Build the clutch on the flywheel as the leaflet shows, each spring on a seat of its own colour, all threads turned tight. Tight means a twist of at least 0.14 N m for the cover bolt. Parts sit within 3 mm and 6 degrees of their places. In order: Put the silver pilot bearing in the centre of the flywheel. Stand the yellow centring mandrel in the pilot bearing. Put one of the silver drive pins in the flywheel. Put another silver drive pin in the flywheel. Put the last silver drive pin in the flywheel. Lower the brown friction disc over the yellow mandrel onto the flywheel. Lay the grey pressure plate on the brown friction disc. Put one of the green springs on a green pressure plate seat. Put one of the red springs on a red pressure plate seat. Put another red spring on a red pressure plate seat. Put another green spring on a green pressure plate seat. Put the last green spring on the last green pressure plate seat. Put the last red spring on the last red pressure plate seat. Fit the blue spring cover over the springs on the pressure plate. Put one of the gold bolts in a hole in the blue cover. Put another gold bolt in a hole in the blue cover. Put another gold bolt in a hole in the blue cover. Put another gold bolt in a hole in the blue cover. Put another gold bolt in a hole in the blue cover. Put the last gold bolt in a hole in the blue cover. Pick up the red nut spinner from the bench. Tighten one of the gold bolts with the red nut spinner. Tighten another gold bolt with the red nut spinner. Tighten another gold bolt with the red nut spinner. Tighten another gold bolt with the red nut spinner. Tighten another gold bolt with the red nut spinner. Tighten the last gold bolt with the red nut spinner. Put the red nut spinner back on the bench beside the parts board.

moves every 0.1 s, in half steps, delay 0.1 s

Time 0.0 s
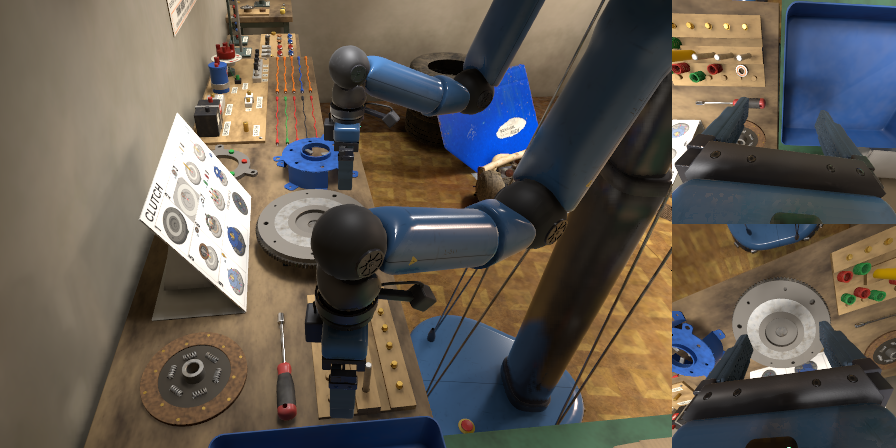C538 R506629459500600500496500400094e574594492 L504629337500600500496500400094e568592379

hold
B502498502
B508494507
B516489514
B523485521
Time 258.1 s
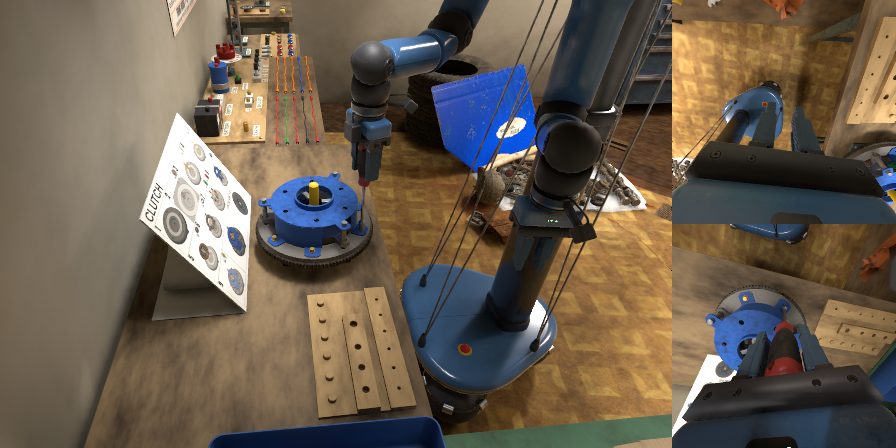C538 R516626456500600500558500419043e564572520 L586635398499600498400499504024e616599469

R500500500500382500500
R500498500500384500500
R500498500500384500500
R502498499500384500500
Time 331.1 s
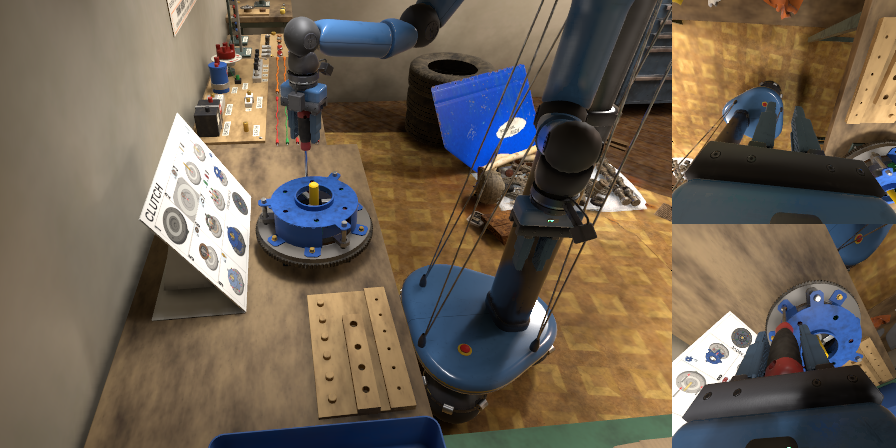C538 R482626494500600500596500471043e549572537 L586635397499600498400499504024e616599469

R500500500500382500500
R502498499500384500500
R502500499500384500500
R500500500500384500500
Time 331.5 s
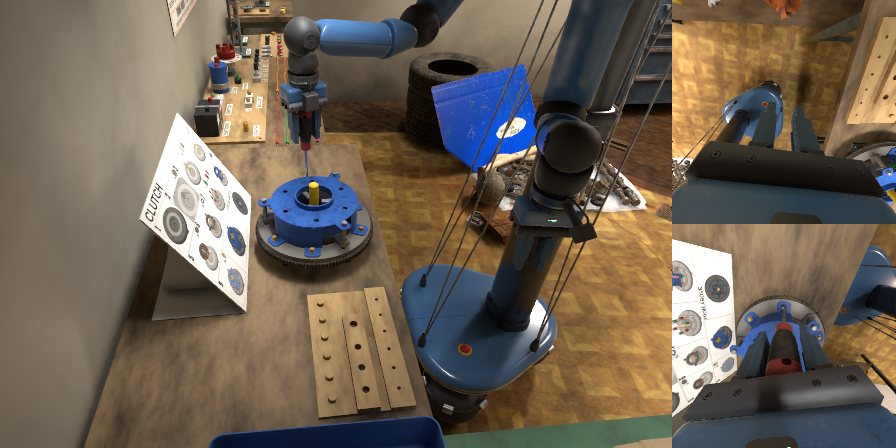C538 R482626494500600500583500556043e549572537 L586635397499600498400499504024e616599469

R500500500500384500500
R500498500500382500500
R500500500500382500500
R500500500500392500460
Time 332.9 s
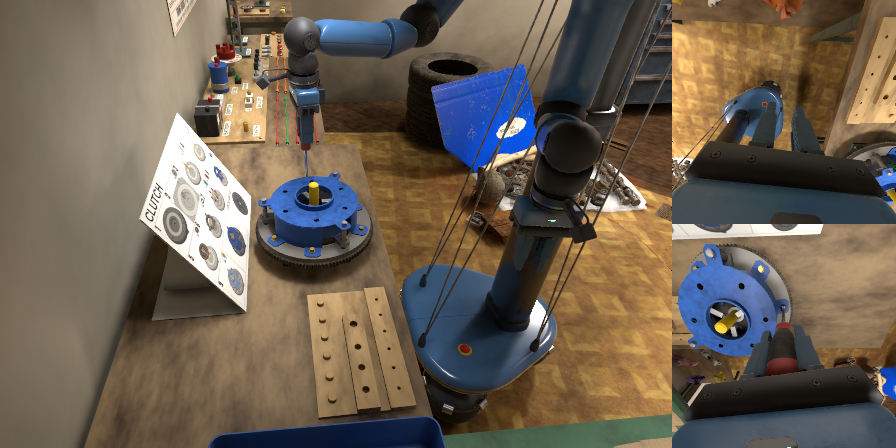C538 R482626494500600500481500598031e549572537 L586635397499600498400499504024e616599469

R500500500500604500500
R500500500500606500500
R500500500500606500500
R500500500500604500500
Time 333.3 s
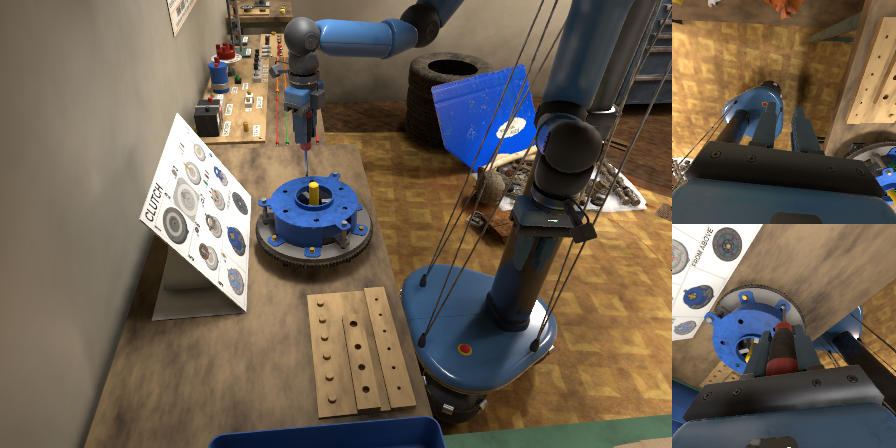C538 R482626494500600500548500588031e549572537 L586635397499600498400499504024e616599469

R500500500500604500500
R500500500500606500500
R500500500500606500500
R500500500500604500500
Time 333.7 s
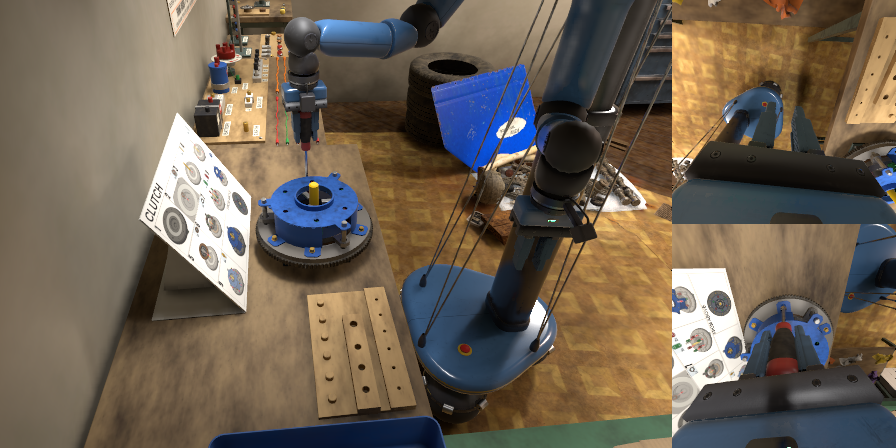C538 R482626494500600500599500516031e549572537 L586635397499600498400499504024e616599469

R500500500500606500500
R501500502500606500500
R501500502500606500500
R501500502500604500500
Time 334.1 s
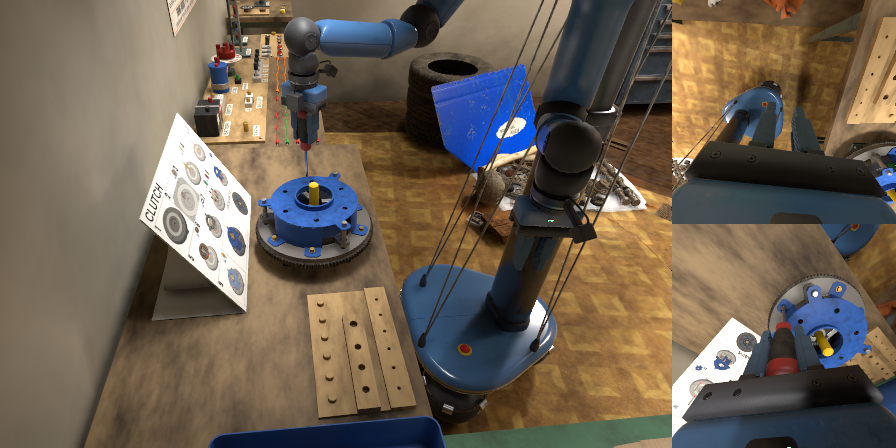C538 R482626494500600499586500449031e549573537 L586635397499600498400499504024e616599469

R500500500502604499500
R500500500502606499500
R501500502500600500500
R501500502500562500500
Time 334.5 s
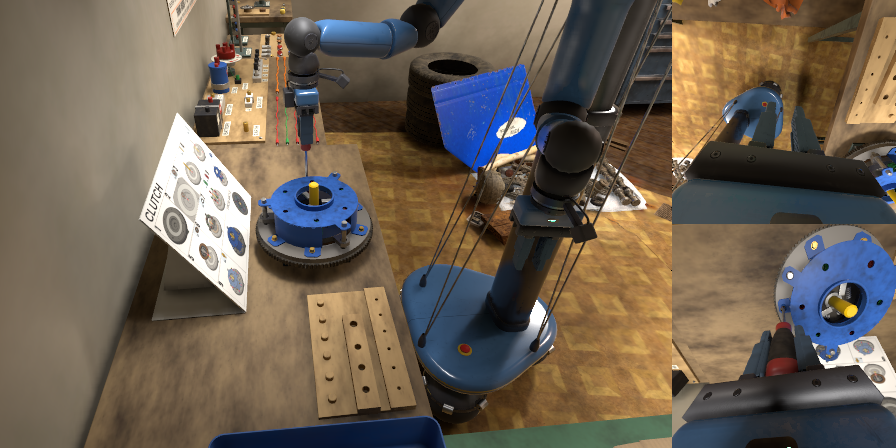C538 R482626494500600500523500403031e549572537 L586635397499600498400499504024e616599469

hold
hold
hold
R501500502502498499500
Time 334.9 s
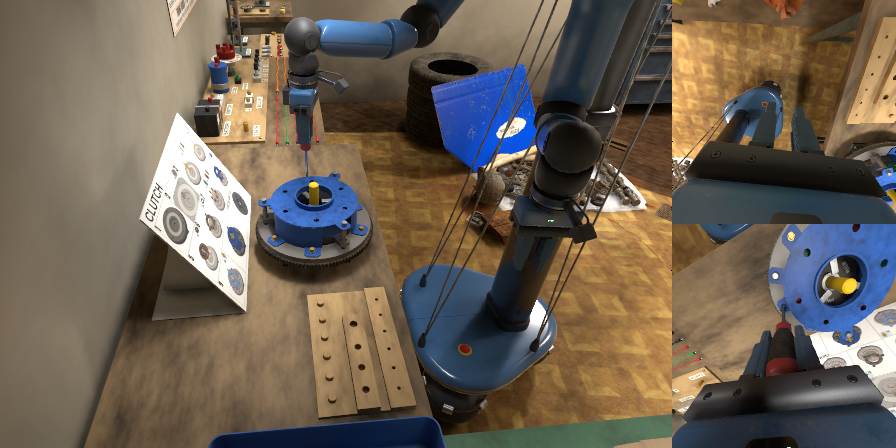C538 R482626494500600499488499401031e549573537 L586635397499600498400499504024e616599469

R501500502502488499500
R501500502500484500500
hold
R501498502
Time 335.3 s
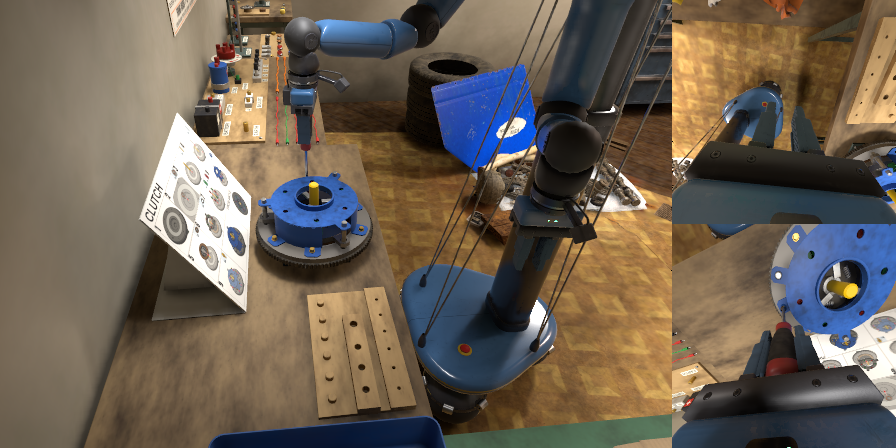C538 R482626494500600499495499400031e549573538 L586635397499600498400499504024e616599469

R500492500502500499500
R500488500
R500486500
R503486501
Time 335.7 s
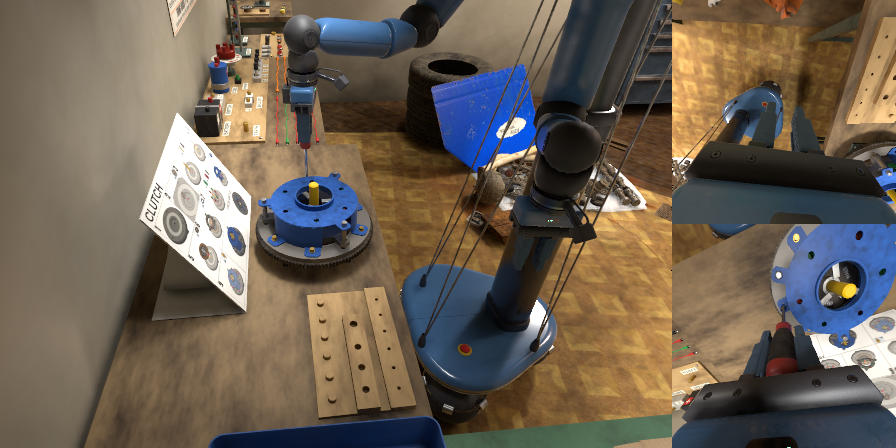C538 R482625494500600499495499400031e549572537 L585635397499600498400499504024e616599469

R503486501
R500488500
R500486500
R500490500
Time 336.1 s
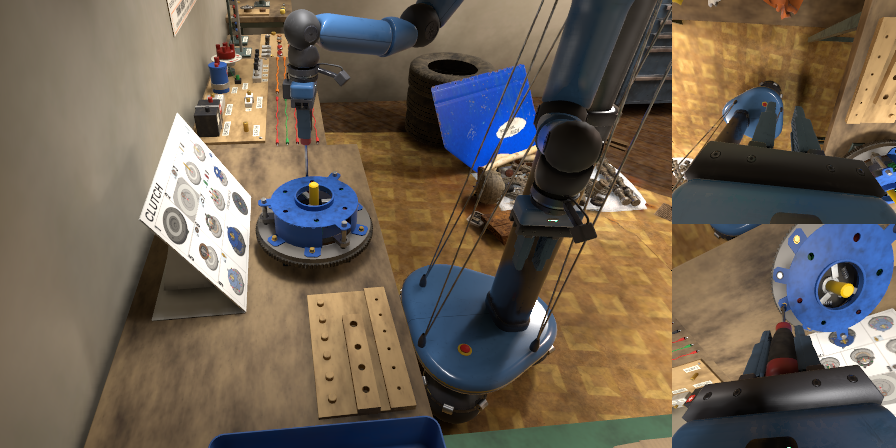C538 R482622494500600500495500400031e549572537 L586635398499600498400499504024e616599469

R500496500
hold
hold
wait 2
R504498501499450503500
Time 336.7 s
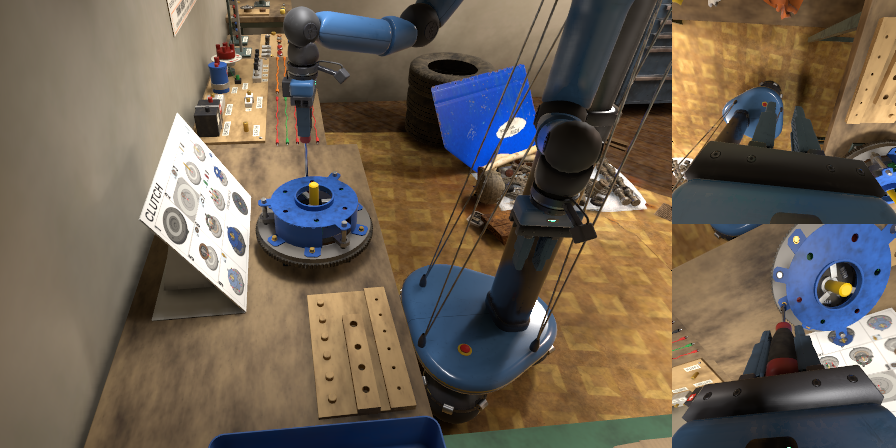C538 R482621494500600500495500400031e549572537 L586635397499600498400499504024e616599469

R507498502499402503500
R507500506499388503500
R505498507500386500500
R505498509500386500500
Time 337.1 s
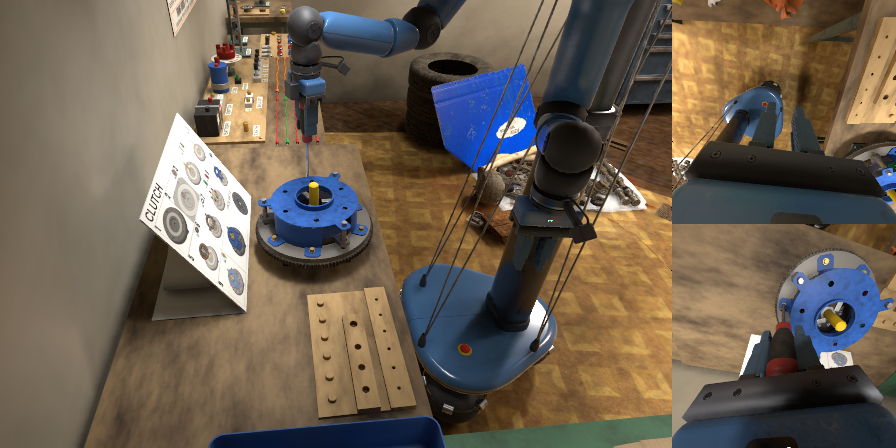C538 R483621495499600498560499420031e550574538 L586635397499600498400499504024e616599469

R505498509500386500500
R507500508501386502500
R509498507501384502500
R511498507500384500500
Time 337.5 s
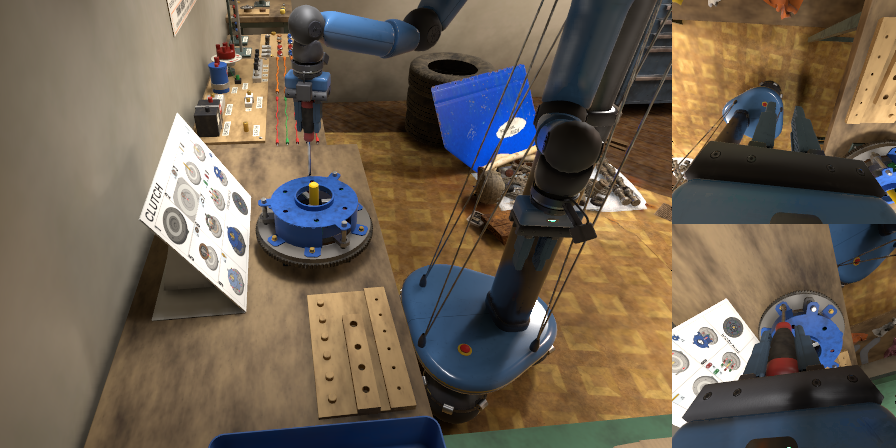C538 R484621496500600498600500495031e551575539 L586635397499600498400499504024e616599469

R511500507500386500500
R508500505500386500500
R508498504500384500500
R505498502500384500500
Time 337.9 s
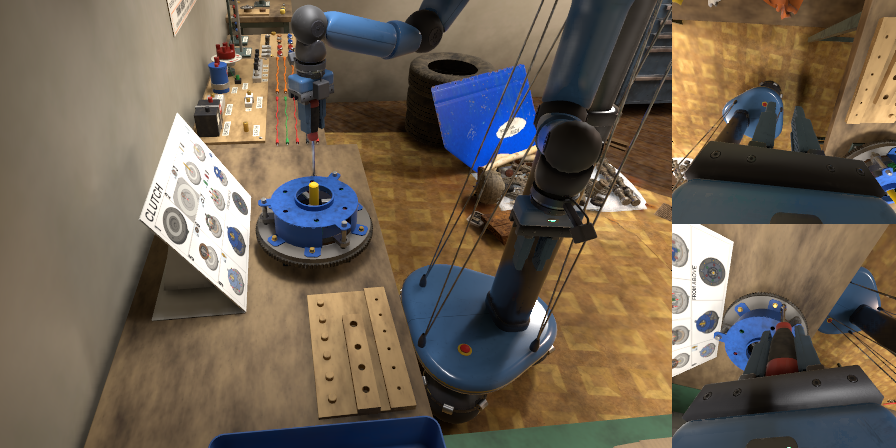C538 R486621498502600499568500573031e552576540 L586635397499600498400499504024e616599469

R503500503501392502500
R503498501501434502500
R502498499500478500500
R500498500500496500500
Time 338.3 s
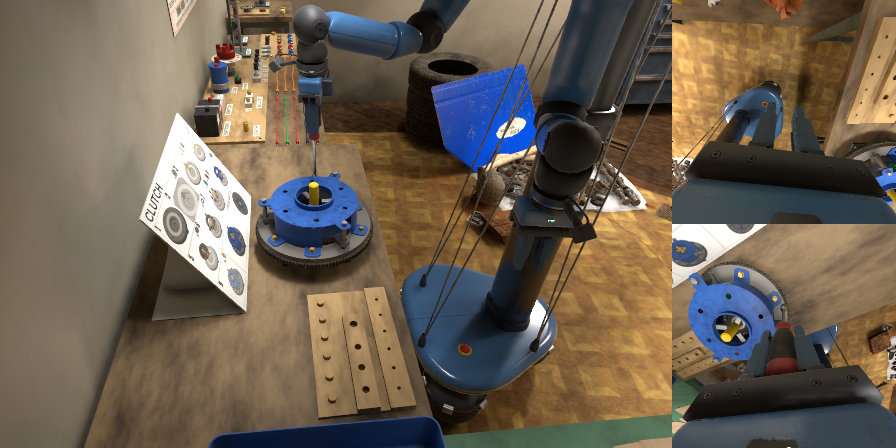C538 R487621498501600500512500599031e553577540 L586635397499600498400499504024e616599469

R500498500
hold
B503500500
B509501500
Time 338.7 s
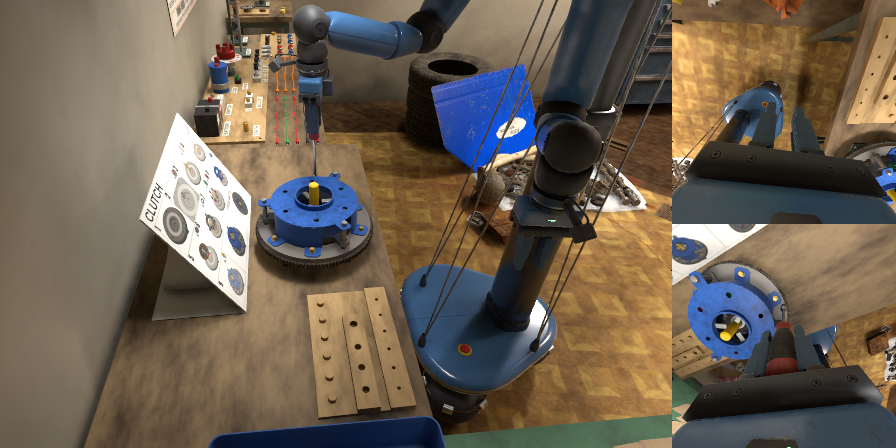C538 R487621498501600500511500599031e553577540 L586635397499600498400499504024e616599469

B515502500
B520502500
B525503500
B530503501
